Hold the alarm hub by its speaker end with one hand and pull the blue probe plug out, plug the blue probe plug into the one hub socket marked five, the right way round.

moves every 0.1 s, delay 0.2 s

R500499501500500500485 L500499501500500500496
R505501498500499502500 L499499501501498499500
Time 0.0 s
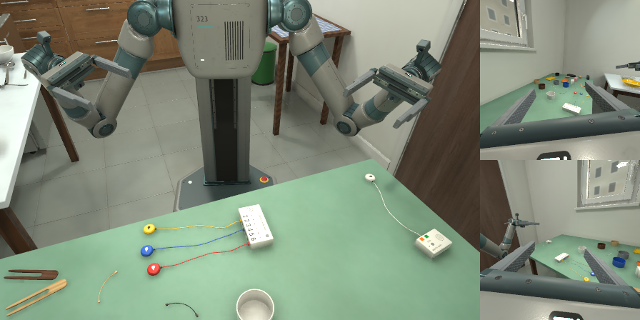C539 R418590432587509451450521416128e367659505 L576592410426507433434481572128e604656500

R512503492500497505484 L498499500503496498495
R522507484500494509500 L495500499506493497500
R532511477500492513486 L490500497509490495496
R539515472500490516500 L483500495510487494500
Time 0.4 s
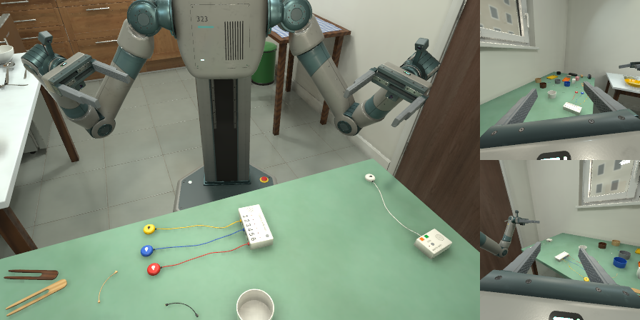C539 R422592429588513454452519414098e365657501 L575592409429511431430480569120e605655501

R543518468499489518485e496476446 L478499493511485493496
R544521466499488519500e502475441 L477501486511484493500
R544522465500488519485e508474439 L479503477512485493496
R543523465500488520500e513472440 L479505469511485494500
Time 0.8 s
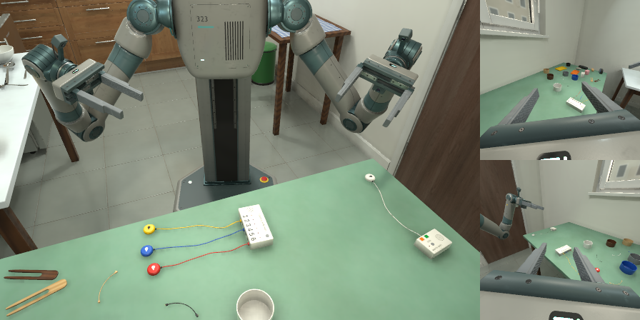C539 R437598418589532466462509408069e364649482 L568593406444526422418478552112e610650498

R542523465500488520485e520472441 L475506464511486494496
R542524466499488520500e526473443 L468508465510487495500e481482444
R542526466499488520486e531474445 L461510468509488495496e471486442
R541527466499488520500e531472449 L455513475509489495500e467487445
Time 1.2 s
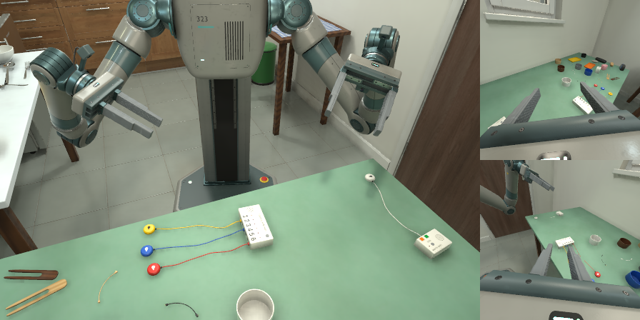C539 R453607405583553480476502403039e370639461 L559595393461542418408478533104e610642481

R541527467499488520488e526465452 L450514481508489495496e476480451
R540529468499488520500e529465456 L448516489508490495500e486472458
R539530468499489520500e529462458 L447518496507490495496e490467461
R539532469499489519500e534464461 L447522503508491496500e487467462
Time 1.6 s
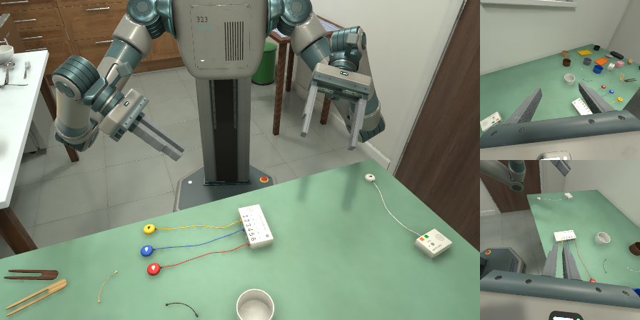C539 R468617392569572492492497400013e380627443 L542601385475552418403481517096e601635462

R538534470499488519500 L448526510508491496500e481469462
R535537473499488519500 L452529516508491496500e479471465
R533537477499489518500 L456532522508491496500e476473467
R528534482499491516500 L462534526508492496500e476474471
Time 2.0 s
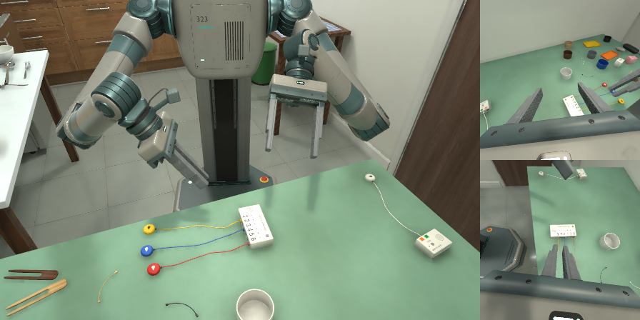C539 R482630381551586501508497400013e395616430 L523610387489561422401486503092e594624448

R523530488499492513500 L469535528508492496500e484462471
R518527492499493511500 L475536526508492496500e489451471
R514525496499494510500 L481539522508491496500e488451473
R511521498498495508500 L484542516509491496500e483464478
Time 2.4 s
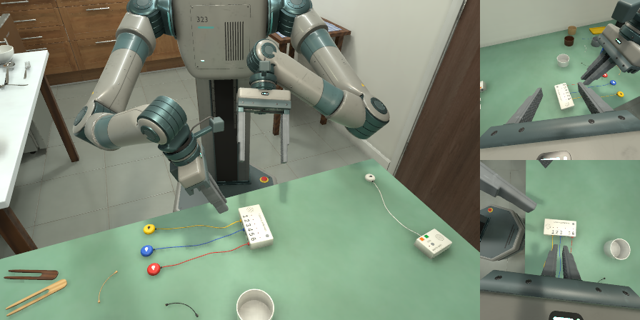C539 R491642376535594506519499402013e409611425 L511623396501568426401491491092e587611437

R507517499499496506500 L488541508508492497500e483476485
R505512501499498504500 L492537502507493497500e487482489
L496531498506495498500e491485493
L498525497505496498500e494487494
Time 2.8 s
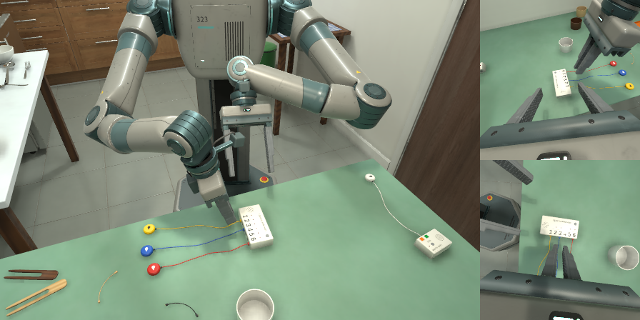C539 R494649375526596507525500403013e416610423 L506638399512573433402497480092e581600431

R500499501 L499518497503497499500e497490496
L500513498502498500500e498493498
L500506500501499500500e500496499
Le501497499
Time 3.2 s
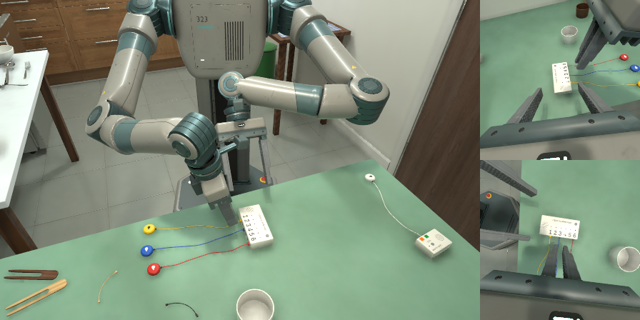C539 R494649375525596506525500403013e416611424 L506646398516576437403500475092e579596429

hold
L500499501
hold
hold
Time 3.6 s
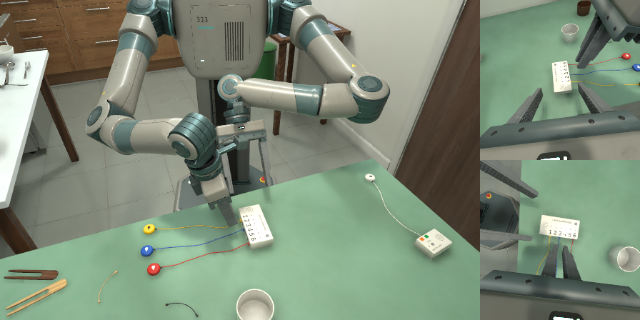C539 R494649375526596506525500403013e416611423 L506646398516576438403500475092e579595428

hold
R500499502 L500498501
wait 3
R502503503 L500505497500500500497e501494499
R504509504500500501500 L500512493500500500494e501489498
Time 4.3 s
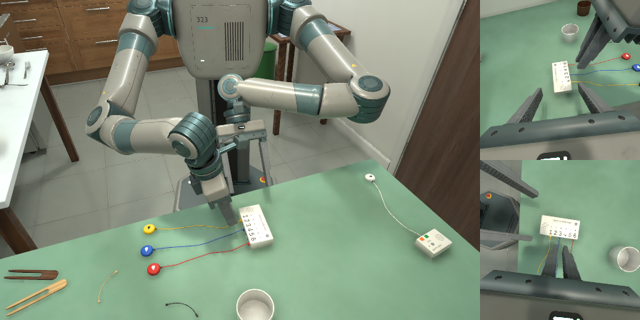C539 R494649375526596506525500403013e416611423 L506646398516577438403500475092e579595428

R506515505 L500520490e501486497
R507519505 L501526490e500491498
R506521504 L501529490
R505521504 L501528491
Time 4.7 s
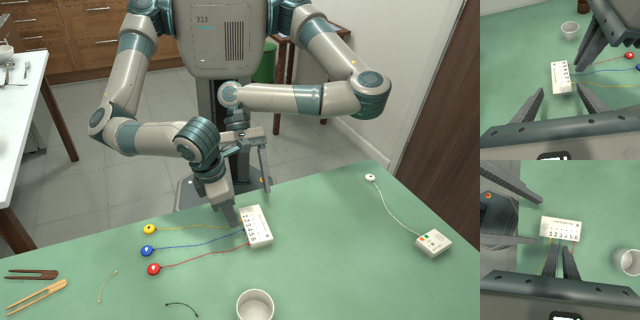C539 R496654376525597507525500403013e417613424 L506653395516576438403500475086e578591427

R504517503 L500523493
R503512503 L501516495e501506502
R502505502 L500508498
hold
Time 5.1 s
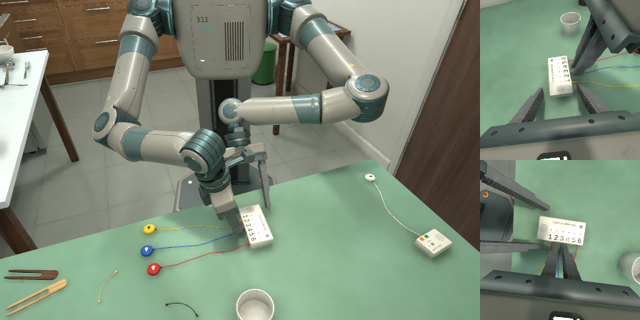C539 R498661377525597507525500403013e418616426 L506662391516577438403500475086e578594428

hold
L500499501500501500460
L500499501500500500460
L500499501500500500460
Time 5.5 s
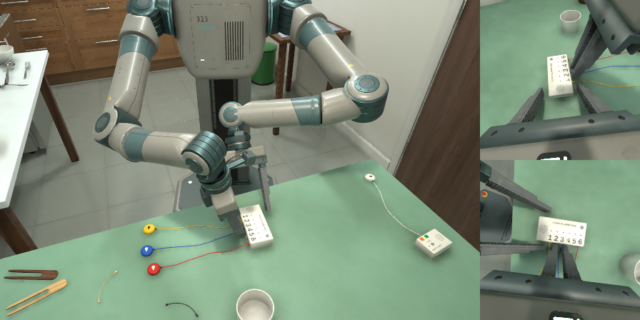C539 R498662377525597507525500403013e418617426 L506663391516577438403500475081e578594428

L499499501500500500490
L499499501500500500490
L499500501500500500490
hold
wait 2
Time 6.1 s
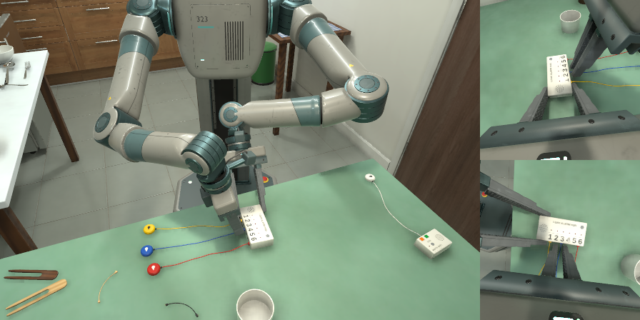C539 R498662377525597507525500403013e418617426 L506663391516576438403500475060e578594428

hold
R501502500
R503505500500501500500
R503506501
R503505501
R501503501
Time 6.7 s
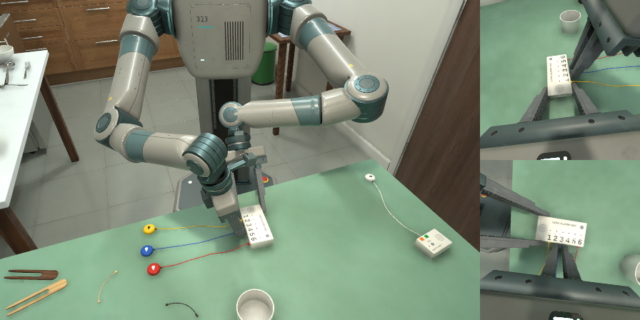C539 R499663377525597506524500403013e419617426 L506663391516576438403500475060e578594428

hold
R500500501
hold
hold
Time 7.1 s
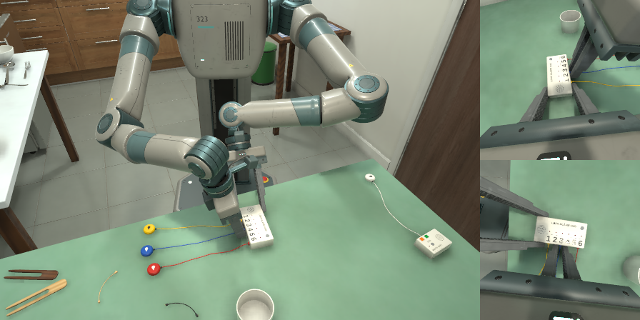C539 R499664377525597506524500403013e419618426 L506663391516577438403500475060e578594428

R500499501500500500487
hold
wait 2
L500500501
hold
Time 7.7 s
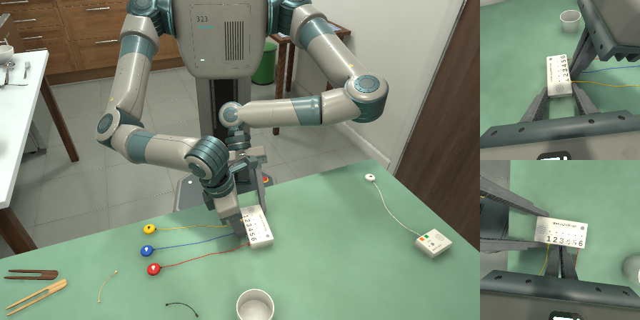C539 R499664377525597507524501403005e419618426 L506663391516576438403500475060e578594428

hold
R499499501
R497499500 L501500502500499500500
R494499500
R492499499 L502500502500498500500
R490499498499501500500
R490499497
R492499495 L502501501501499499500
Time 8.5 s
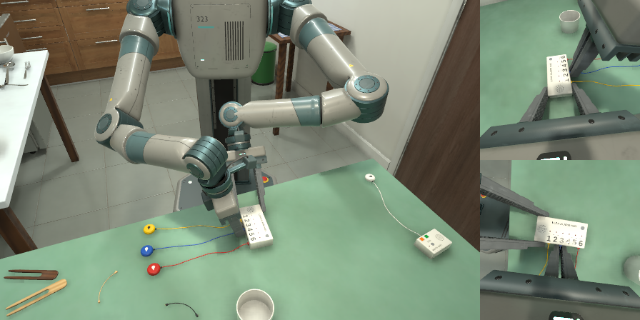C539 R499664377525596507524501403005e418618427 L506663391516576437403499475060e578594428

R497499494 L499500500500501500500
R501499491 L499500500500502500500
R502499488
R504499487
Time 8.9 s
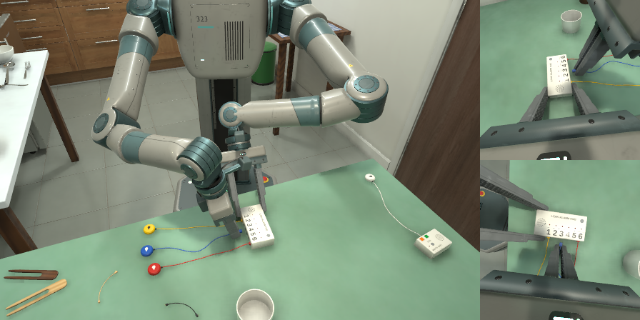C539 R496664375525597506523500403005e417617426 L507663391516576438403500475060e579594428

R504499488
R505498492
R504499495
hold
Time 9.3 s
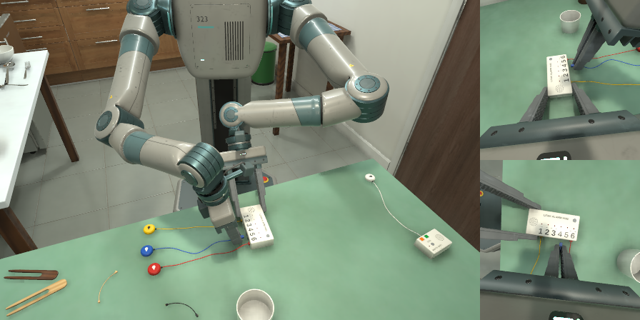C539 R498664370525597506523500403005e421614425 L507663391516577438403500475060e579594428

R501499499
hold
hold
hold
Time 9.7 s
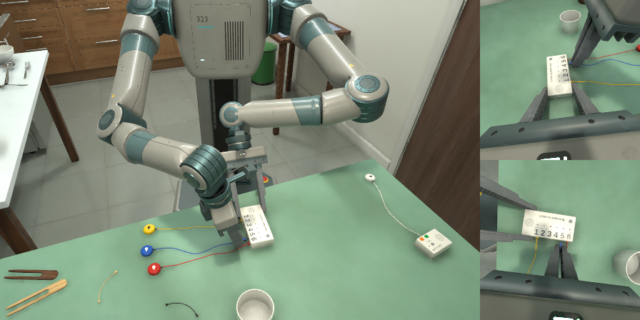C539 R499664369525597506523500403005e422614424 L507663391516577438403500475060e579594428

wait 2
R502499502
R503499503
R505499503 L499500500500501500500
R504499503 L499500500500502500500
R505499502 L498500500500503500500
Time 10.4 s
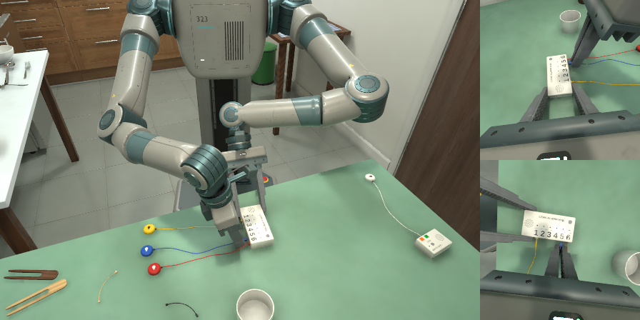C539 R499664370525597506523500403005e423614424 L507663391516577438403500475060e579594428

R506499503 L498500499500504500500
R507499503 L496500499500506500500
R508499503 L495500498500507500500
R509499504 L494500498500507500500
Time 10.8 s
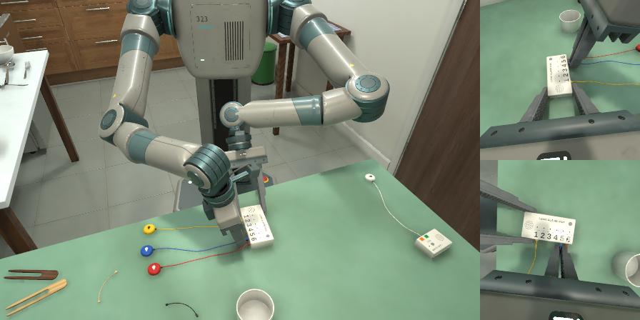C539 R500664370524597505523500403005e423614424 L507663391515577438403500476060e579594428

R509498504 L493500497500507501500
R509499504
L492500498
R508499505
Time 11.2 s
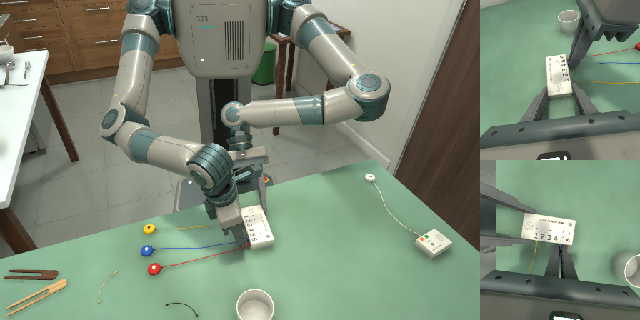C539 R501664369523597505522500403005e424613424 L507663391515576437402501478060e580594429

hold
R505499504 L494500500500504501500
R503499504 L496500501500502501500
L497500501500501501500
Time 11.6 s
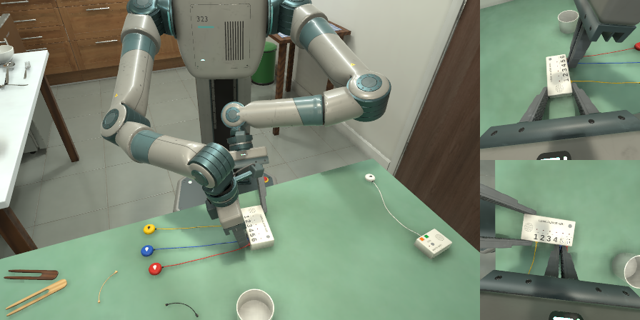C539 R501664370523597505522499402005e424613424 L507663391515576437402501478060e580594429

R502499503 L497500501500501501500
R501499503
hold
hold
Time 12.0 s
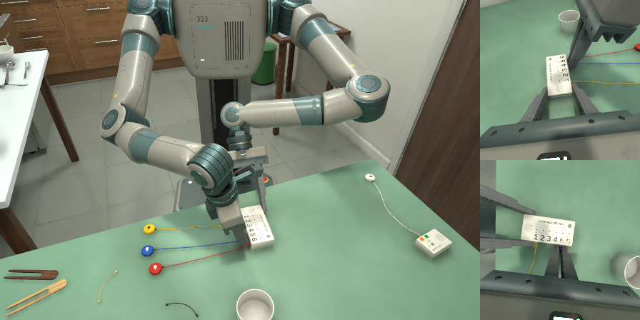C539 R501664370524597505523499403006e424614424 L507663391515576437403500477060e579594428

hold
L498500500
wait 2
R501499503501499499510 L498500500500501501500
R500499503501499499504 L499500501500500501500
R498498502 L498500501501499501500
R495497500
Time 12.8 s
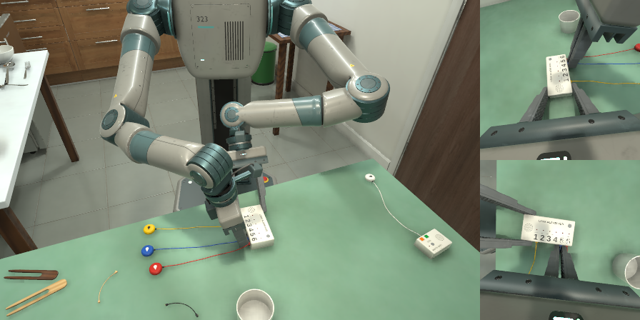C539 R501664370525597506523500403016e424614424 L507663391515576437403500476060e579595429

R494496500 L499500501
hold
R498497500 L500500501500500500500
hold
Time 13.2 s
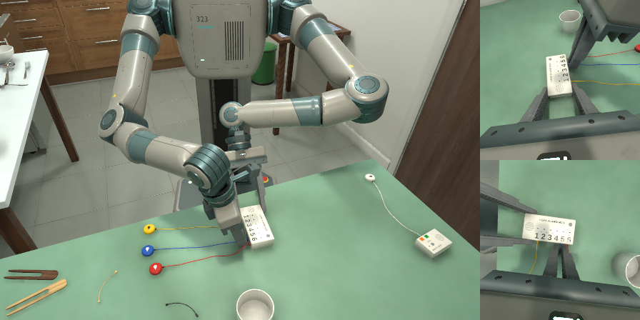C539 R500664370525597506523500403009e422613424 L506663391516576437403500476060e579595428

R500499500500500500497
hold
R500499501499500500497
R500499501499500500503
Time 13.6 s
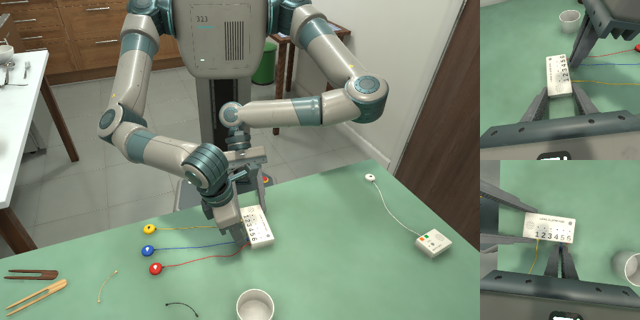C539 R500664370525596506523500403003e423613424 L506663391516576438403500476060e579595428

R500499501
R503499501 L499500500500502500500
R505499502 L498500499500504500500
R506499502 L497500499500505500500
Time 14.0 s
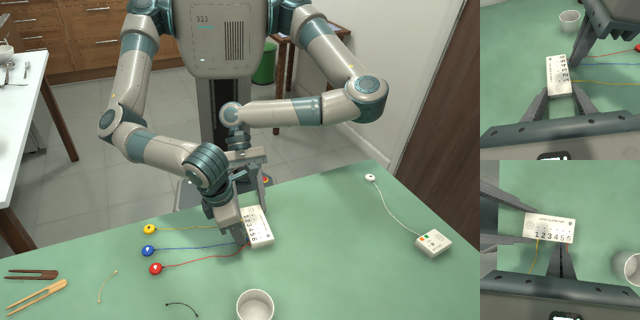C539 R500664370525597506523500403002e423613424 L506663391516576438403500476060e579595428

R506498502 L497500499500505500500
R505499502
hold
L495500500500504501500
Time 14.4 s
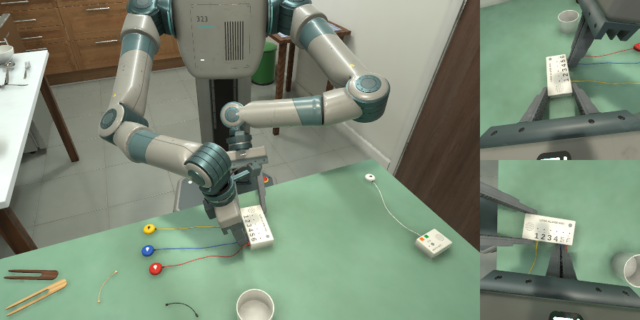C539 R501664370524597505523500403002e424613424 L507663391515576437402501478060e580594429

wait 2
R503498502501500499506 L497500501500501501500
R501498502 L498500502500499501500
R499499501 L498500502500498500500
R496499501 L499500502501499500528
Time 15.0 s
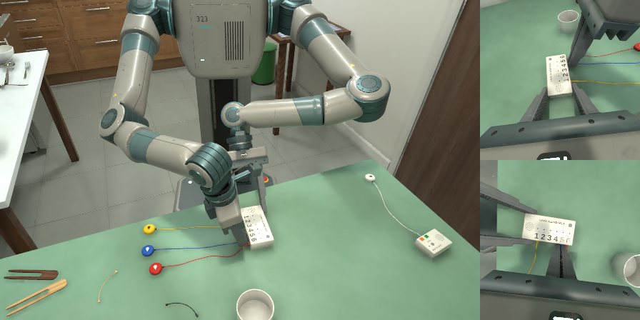C539 R501664370524597506523500403007e424613424 L507663391515576437403500477060e579595429

R494496500e499503501
R494492500e498500500 L500498502e500497499
R493485500e497496498 L498488506e499490498
R491478499500500500532 L497478512e497478494
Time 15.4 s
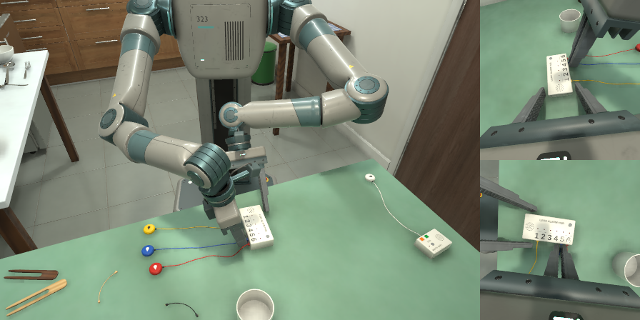C539 R500663369525597506523500403007e423613424 L507663391516577438403501476088e579595428

R486471498 L495469517e493465491
R482466497 L495463520499499500500e489456489
R479465497 L494459521e487452490
R478466496 L495459521e488452492
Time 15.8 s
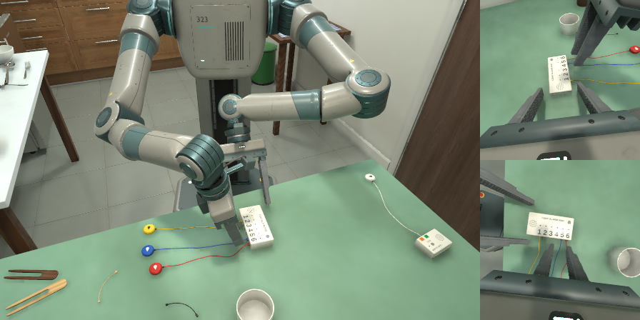C539 R496655369525597506523500403039e419609423 L506655395516577438403500476088e576584426

R482472497e489482495 L496465516e489457495
R487480498e490485497 L497476512e491464496
R493488499e495487498 L498486506e494476499
L500495504501500500500e499488500
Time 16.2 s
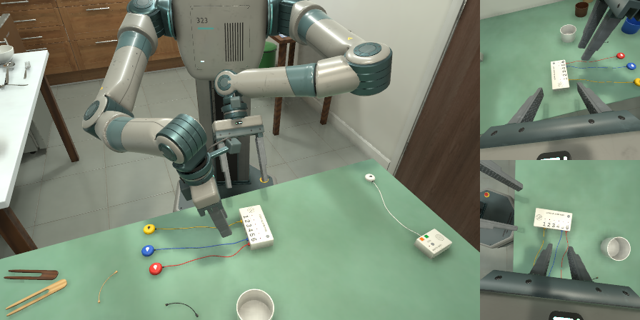C539 R489644367525597506523500403039e414603421 L504642402516576437403500476088e572568423

Le500497501
R500499501
hold
hold
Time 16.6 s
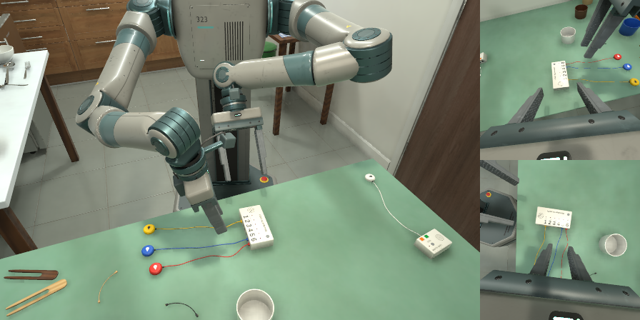C539 R488642367525597506523500403039e414603421 L504640403516577438403500475088e571565423

L499499501
hold
hold
hold
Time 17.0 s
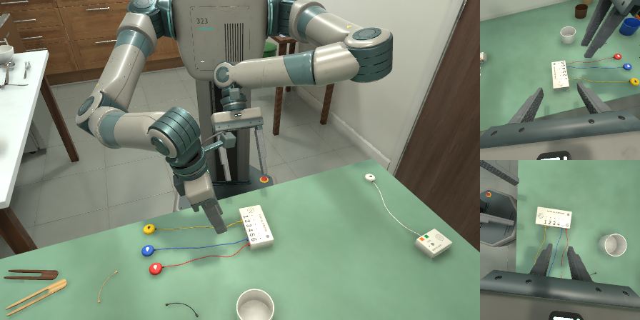C539 R488642367525597506523500403039e414603420 L504640403516577438403500475088e571565423

hold
hold
hold
hold
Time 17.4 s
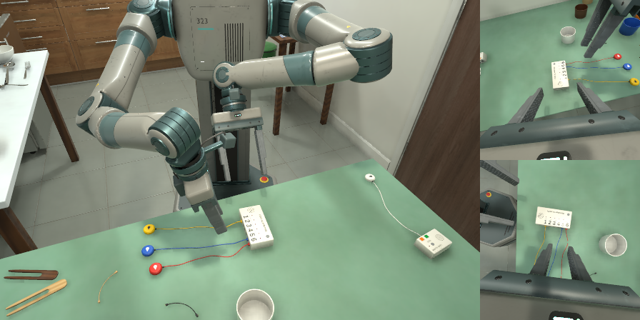C539 R488642367525597506523500403039e414603420 L503640403516577438403500475088e571565423

hold
